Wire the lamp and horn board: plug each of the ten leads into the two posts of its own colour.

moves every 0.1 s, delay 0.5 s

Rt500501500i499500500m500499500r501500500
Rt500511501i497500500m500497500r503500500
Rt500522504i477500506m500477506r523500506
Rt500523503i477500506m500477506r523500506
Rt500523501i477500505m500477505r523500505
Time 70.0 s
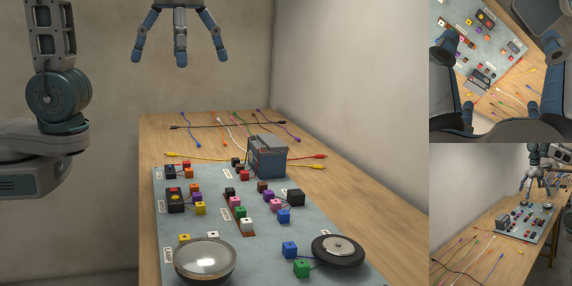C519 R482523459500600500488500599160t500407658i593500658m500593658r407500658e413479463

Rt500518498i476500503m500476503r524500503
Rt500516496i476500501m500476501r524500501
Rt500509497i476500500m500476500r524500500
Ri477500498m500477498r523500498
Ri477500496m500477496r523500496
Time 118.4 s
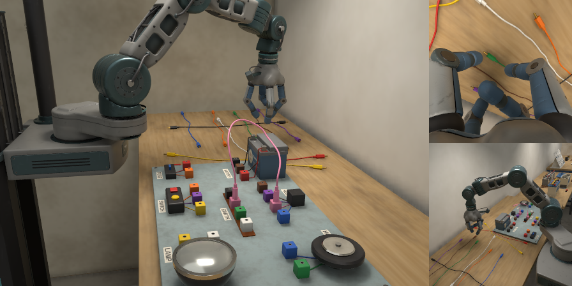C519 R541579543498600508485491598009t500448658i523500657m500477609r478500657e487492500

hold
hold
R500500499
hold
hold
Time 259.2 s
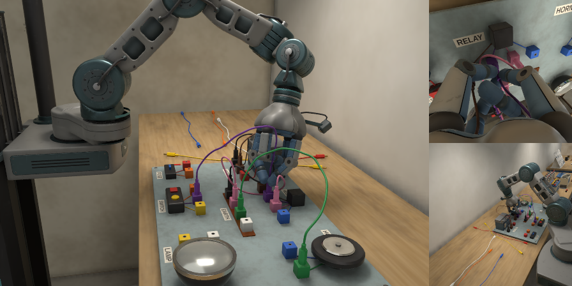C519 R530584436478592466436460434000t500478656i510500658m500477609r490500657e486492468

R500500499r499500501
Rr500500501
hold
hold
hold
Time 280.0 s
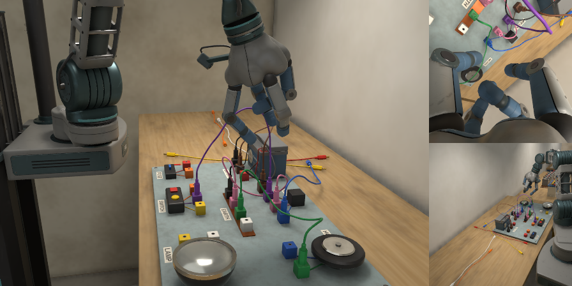C519 R530542414535593514593464506009t500448658i523500657m500477609r478500657e452477445

R527500555503526505500e521500530
R527501555503526504500
R526507554502527504500
R525514552502528505500
R523526548501528505500
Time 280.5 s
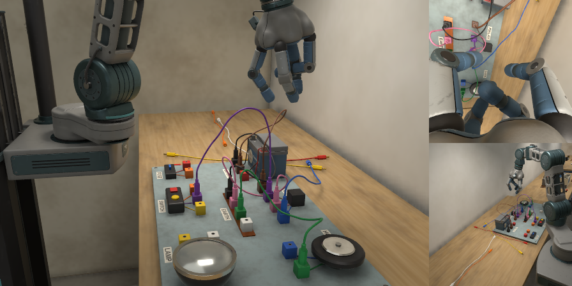C519 R543537441526596504586479454009t500448658i523500657m500477609r478500657e460475463

R521536541500527505500
R517545533500525505500
R513551526500523505500
R511553522499521505500i499500500
R510552520498520504500
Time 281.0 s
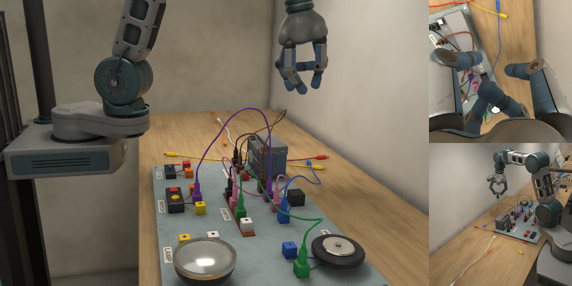C519 R556540467518598499559488420009t500448658i523500657m500477609r478500657e472477476

R508546517498517503500
R506537513498514502500
R505526509499510502500
R503517506499506501500
R502508503
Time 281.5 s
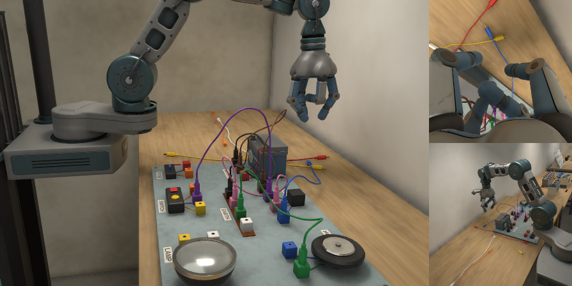C519 R564567485505600492514492401009t500448658i522500657m500477609r478500657e493487491

hold
hold
R500500500500500500500
R500501500
R499506499
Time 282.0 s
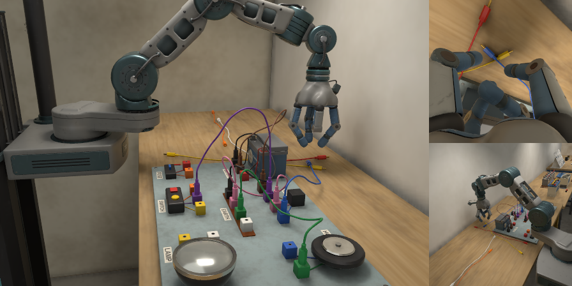C519 R567583491499599489494489401009t500448658i522500657m500477609r478500657e500494495

R499512499
R499519499
R500523500
R500520500
R500516500
R500512500
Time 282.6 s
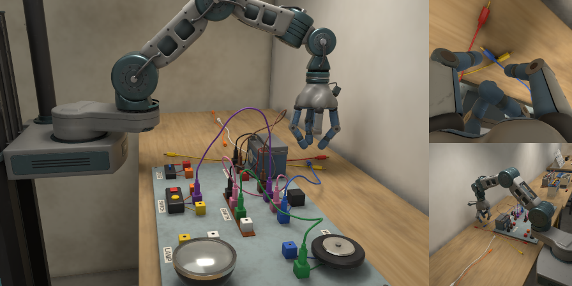C519 R567585491499599489494489401009t500448658i522500657m500477609r478500657e501494495

R500511500
Ri501500501
R498506500t500501500i504500503
Ri507500504
Rt500501499
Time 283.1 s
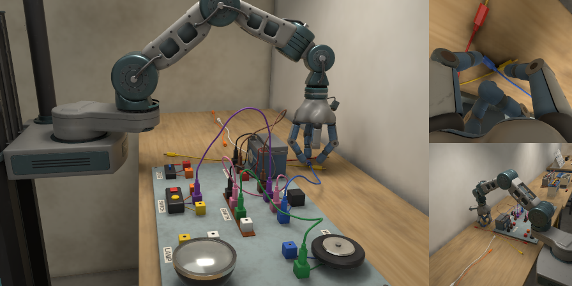C519 R567595491499599489494489401009t500448658i522500657m500477609r478500657e504498495

Ri508500504
Ri509500505
Rt500499500i505500504r509500500
Ri491500500
Ri491500500r509500500
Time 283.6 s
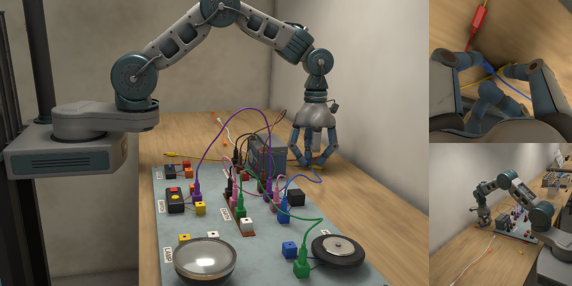C519 R567595491501599489494489401009t500449658i520500656m500477609r478500657e503498495

Ri491500500r509500498
R497506499i491500499
Ri491500499r505500499
Ri491500499
Rt500500501i491500499
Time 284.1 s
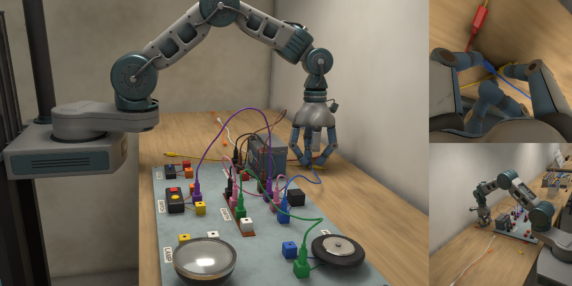C519 R568595491501599489494489401009t500449657i517500657m500477609r485500658e503497495

Ri497500501
R499504499500500501500t500500501i503500502
Rt500500502i505500501
hold
Rt500500501
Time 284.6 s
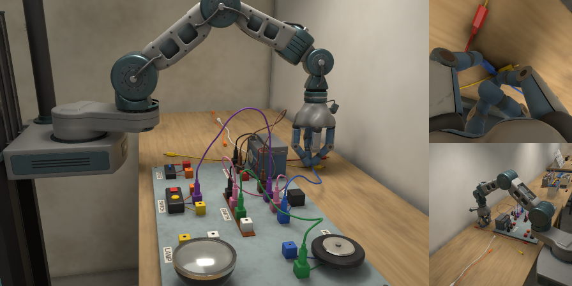C519 R567596491500599489494489401009t500448657i503500655m500477609r488500658e504498495

hold
Rt500499498
R499503499t500499497
R499497499t500499497
R500489500t500499498i504500501
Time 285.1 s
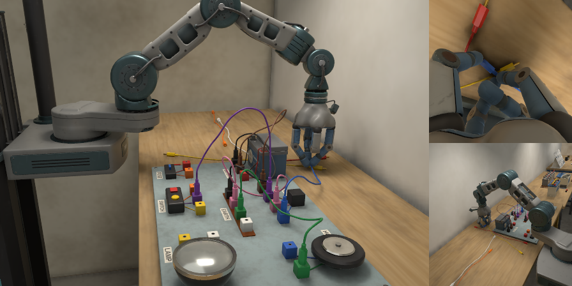C519 R567596491500600490494490401009t500449659i505500656m500477609r489500658e504498495

R500478500t500500501i502500500
R500472500
R500475500t500501502i499500499
R500482501
R500490500
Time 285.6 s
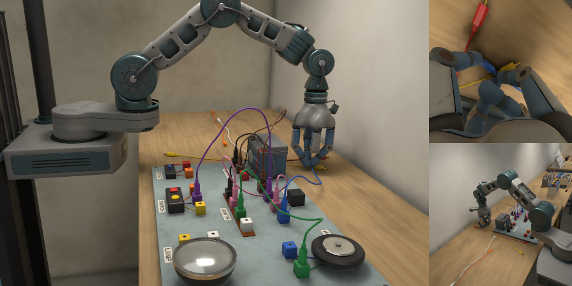C519 R567595490499599490494490401010t500448656i507500656m500477609r490500658e503497495

Ri499500500
hold
hold
Rt500512500
Rt500519502
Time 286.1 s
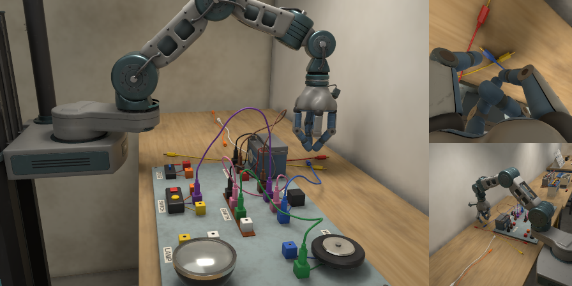C519 R567583491499599489494489401009t500448657i508500656m500477609r491500657e500494495

Rt500519502
Rt500520500
Rt500515498
hold
hold
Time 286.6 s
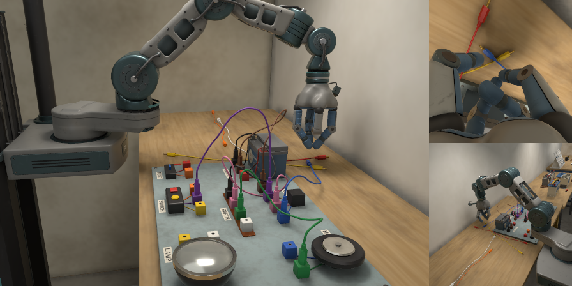C519 R567583490499599489494489401000t500459658i509500657m500477609r491500657e500494495

Rt500501500
hold
hold
Rt500481500i509500500r491500500
hold
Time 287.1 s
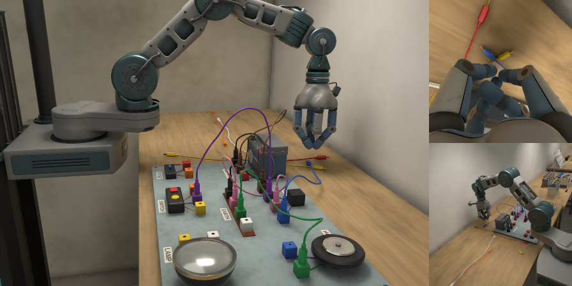C519 R567583490499599489494489401000t500480657i509500657m500477609r491500657e500494495

Rt500480500i509500500r491500500
Rt500482500i508500501r492500501
hold
hold
hold
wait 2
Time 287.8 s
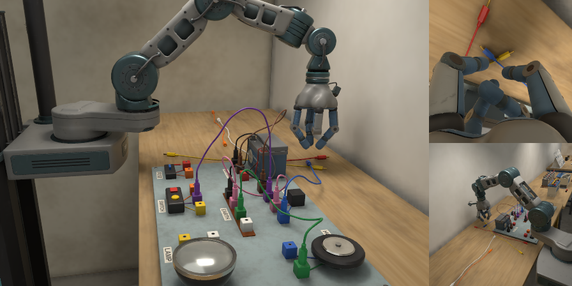C519 R567583490499599489494489401000t500459658i517500657m500477609r483500657e500494495

R500506500
R499513501500501500500
R499519501500502500500
R499522500500502500500e505508496
R499520499500502500500
R500516499
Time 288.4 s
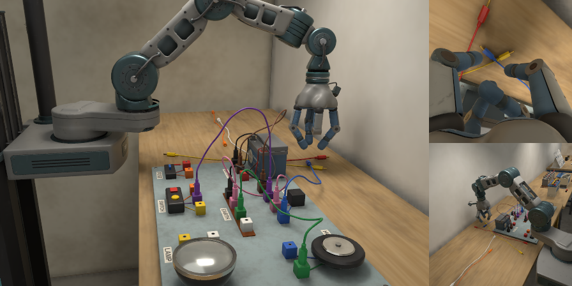C519 R567584490499599489494489401009t500448658i522500658m500477609r478500658e500494495

R500512501
R500510501
R499507500
Ri503500502
Ri506500503
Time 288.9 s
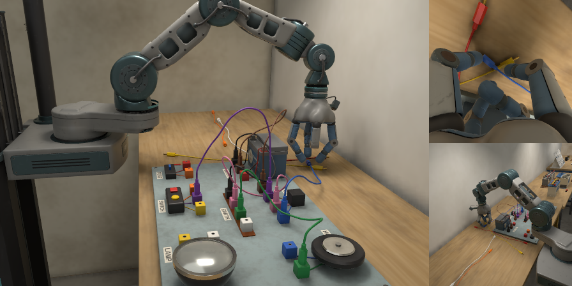C519 R567594490499599489491489401009t500448658i522500658m500477609r478500658e503497494

Ri508500504
Ri504500504r510500500
R498506499i491500500
Rr511500499
Rr508500498
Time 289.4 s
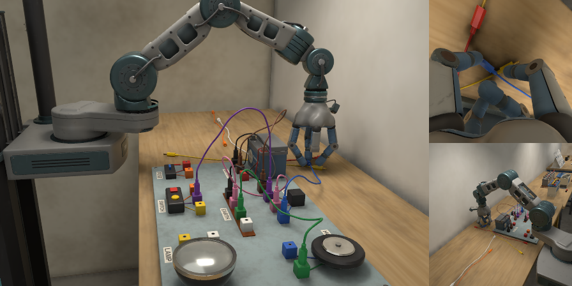C519 R567595491500599489491489401009t500448658i520500656m500477609r478500658e503498494

hold
Ri499500501
Rt500501499i498500501
hold
hold
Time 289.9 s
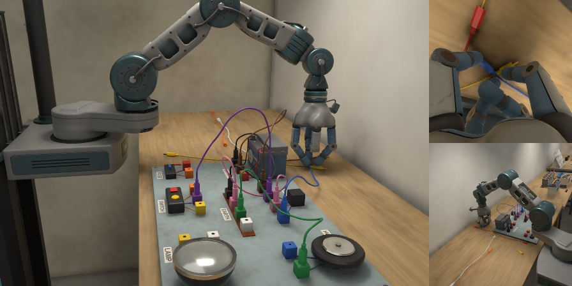C519 R567595491501599489491490401009t500448658i513500656m500477609r488500658e503498494

Rr502500499
Rt500500501
hold
Rt500499502
Rt500498502
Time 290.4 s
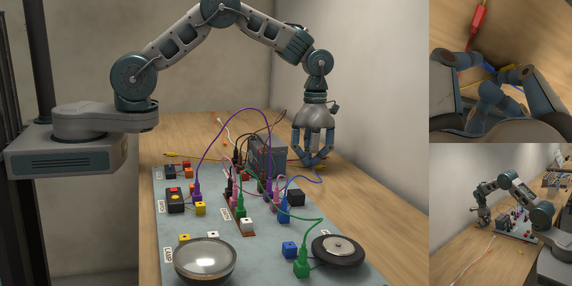C519 R567596491499599490491490401009t500449657i506500654m500477609r490500657e504498494

R499502500
R499496500
R499489500t500498499
R500479500t500499498
R500472500t500501498
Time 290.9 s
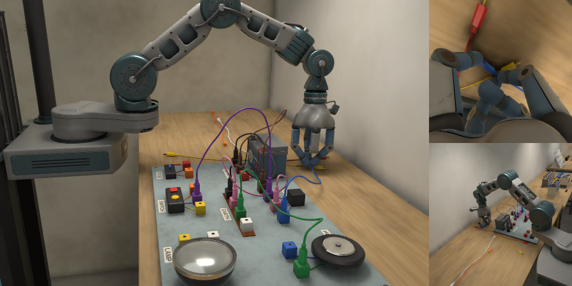C519 R567596491499600490491490401009t500449658i507500655m500477609r490500657e504498494

R500474500
R500482500t500501500
R501490500
hold
R500500500
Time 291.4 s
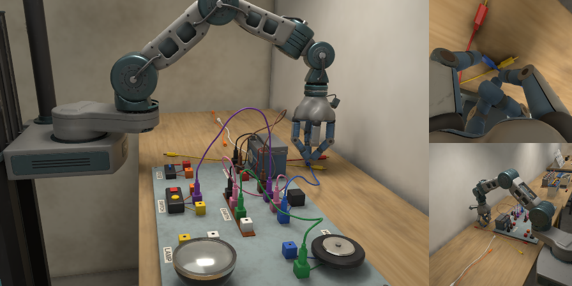C519 R567588491499599490491489401010t500447657i508500656m500477609r491500657e501495494

hold
Rt500512500
Rt500518503
Rt500518502
Rt500520500
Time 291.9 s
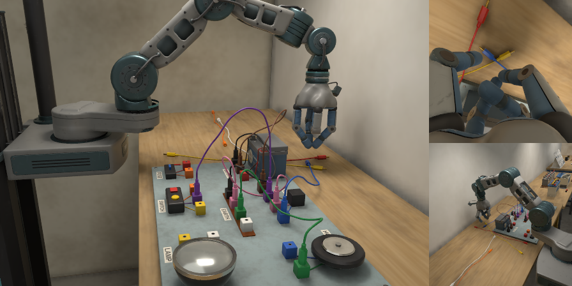C519 R567583491499599489491489401010t500448657i508500656m500477609r491500657e500494495

Rt500516498
hold
hold
hold
hold
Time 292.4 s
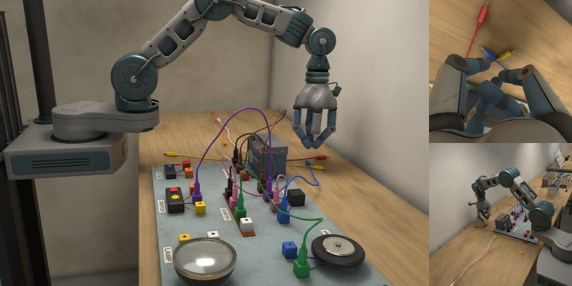C519 R567583491499599489491489401000t500469659i508500656m500477609r491500657e500494495

hold
hold
hold
Rt500481500i512500502r491500500
Ri511500501
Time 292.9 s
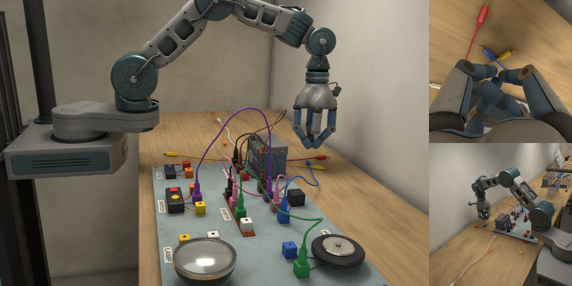C519 R567583491499599489491489401000t500480657i508500656m500477609r491500657e500494495

Rt500479500i511500501r491500500
Rt500482500i507500501r492500501
hold
hold
Ri501500500
hold
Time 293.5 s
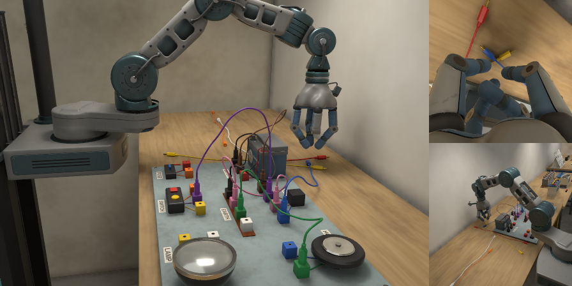C519 R567583491499599489491489401000t500461658i518500657m500477609r483500657e500494495

hold
R500506500501501500500
R499513500502502500500
R498520499502503500500
R498524499503503499500
R499521499
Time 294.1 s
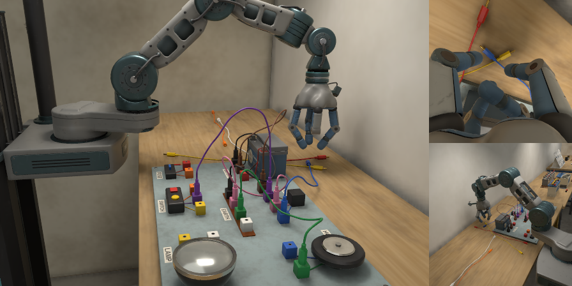C519 R567583491499599489491489401009t500448658i522500658m500477609r478500658e500494495

R500516499502501500500
R500513500
R500511500
hold
R498508501i505500504
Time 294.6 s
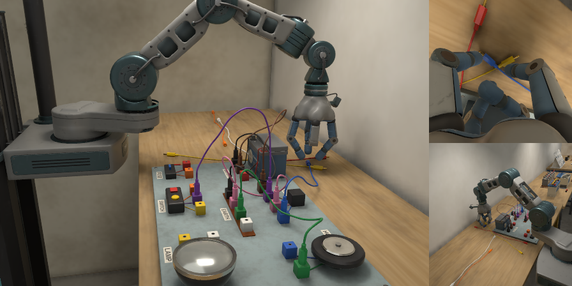C519 R566593490499600493487493401009t500448658i522500658m500477609r478500658e502496493

Ri507500504
hold
Ri509500505
Ri502500503r509500500
Ri491500500
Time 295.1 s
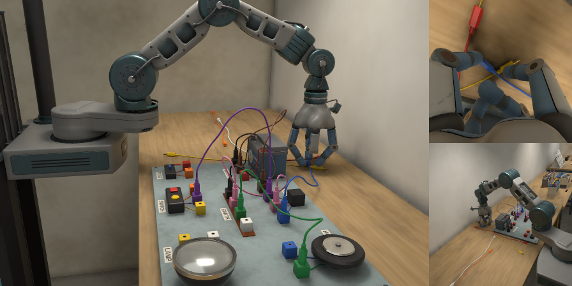C519 R567596490501600494486494401009t500448658i519500655m500477609r478500658e503497492

Rr510500500
Rr509500498
Ri497500501r507500498
Ri500500502
Ri501500502
Rt500501500
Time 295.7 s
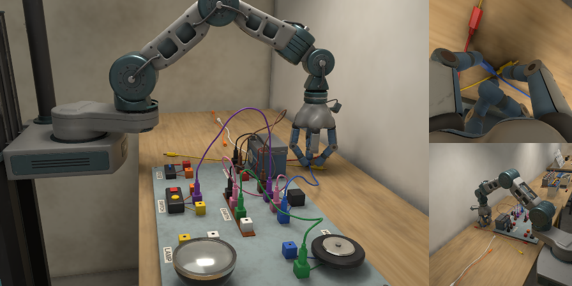C519 R567596490501600494486494401009t500448658i512500655m500477609r486500658e503497492

Rt500501499
hold
hold
hold
Rt500500501
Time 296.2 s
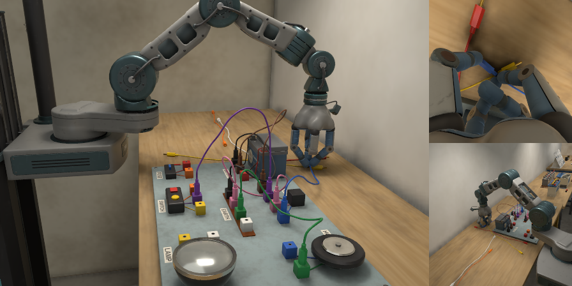C519 R567597491500600495487495401009t500448658i506500654m500477609r490500657e503498492

Rt500500502
hold
R499501500t500501502
R499495500
R499487500t500501500
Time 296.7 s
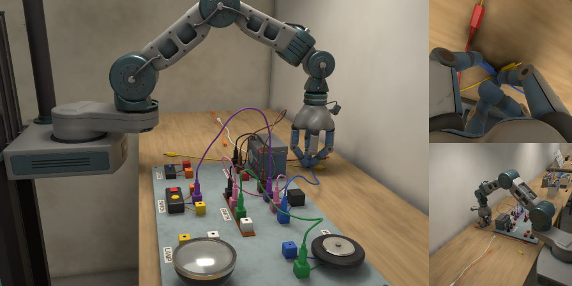C519 R566597491499600494487494401009t500448657i506500654m500477609r489500657e503498492

R499476500499500500500t500500498
R500471500
R500475500
R500483500
R500492500
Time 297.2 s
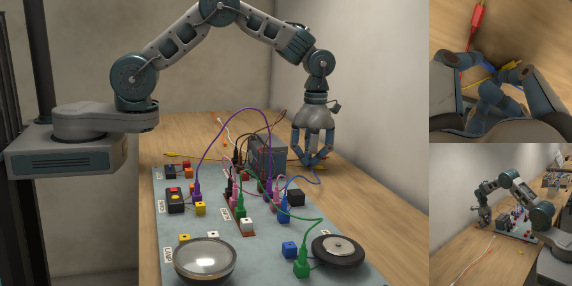C519 R566594491499600494487494401009t500449659i508500655m500477609r491500657e503497492

hold
hold
hold
Rt500504500
Rt500520502
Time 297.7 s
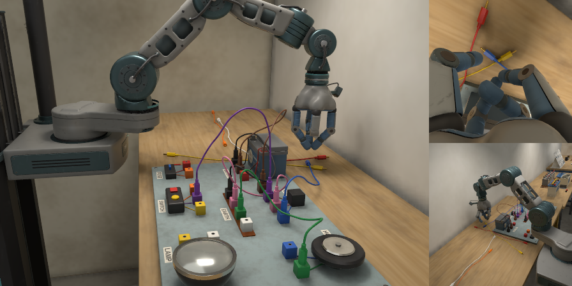C519 R566583491499600494487494401009t500449657i508500655m500477609r491500657e499493493

Rt500519502
Rt500520501
Rt500516498
hold
hold
hold
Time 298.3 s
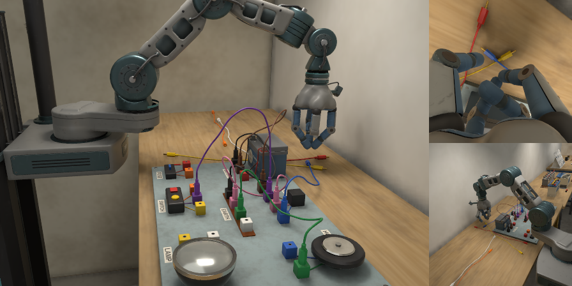C519 R566583491499600494487494401000t500460659i508500655m500477609r491500657e499493493

hold
Rt500480500i512500502r491500500
Ri511500502
Rt500479500i511500502r491500500
Rt500483500i506500501r492500501
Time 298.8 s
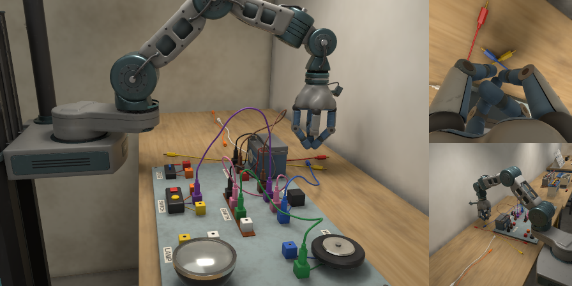C519 R566583491499600494487494401000t500480657i508500655m500477609r491500657e499493493

Ri504500500
hold
Rt500498500
hold
hold
R500493498500496499500
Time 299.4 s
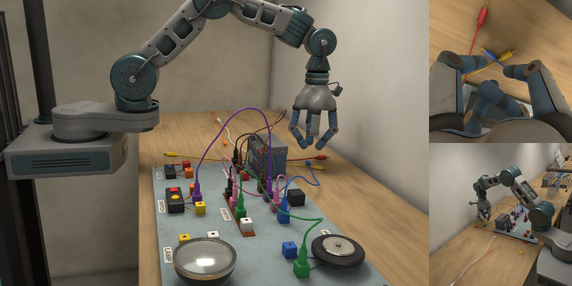C519 R566583491499600494487494401005t500452658i521500658m500477609r480500657e499493493

R499485497500491499500
R497474495501484498500
R496465494501477497500
R495454490500470496500
R494447487500465496500
R492447482499462495500
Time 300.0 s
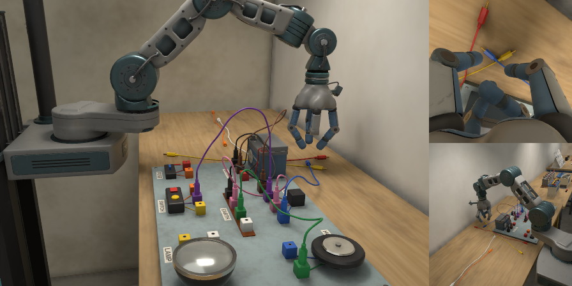C519 R566582490500600494491494401009t500449658i522500657m500477609r478500658e498491492

R490452476499460495500e472486476
R486462467498459495500e472489470
R482473458498458496500
R479485451499459496500
R477494446499460496500
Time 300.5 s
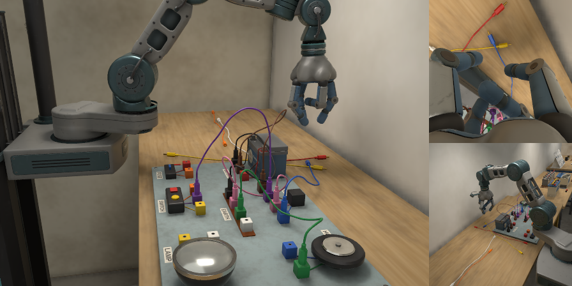C519 R564559485510599497540493409009t500449658i522500657m500477609r478500658e485482486

R476499442498462496500
R476500442498462495500
R476503444499462493500
R476506444500463491500
R477512446502466489500
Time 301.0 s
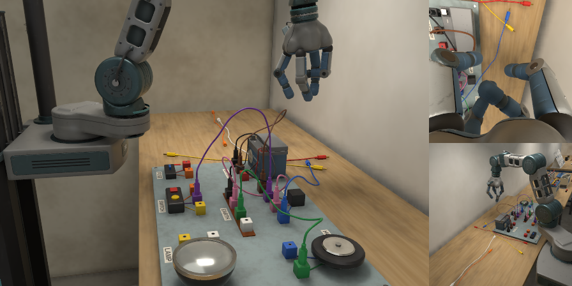C519 R555544465519598504591484462009t500449658i522500657m500477609r478500658e470477469

R478519450505468486500
R480526456507472484500
R483529462509477483500
R487528471509482484500
R490525478508487486500
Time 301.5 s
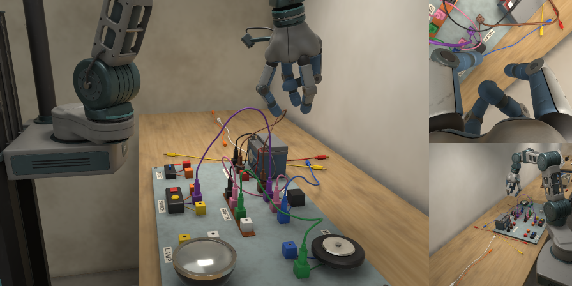C519 R542545435525595516591471529009t500449658i522500657m500477609r478500658e462480447

R493518485506491490500
R496511490504495494500
R499506496502498497500
hold
hold
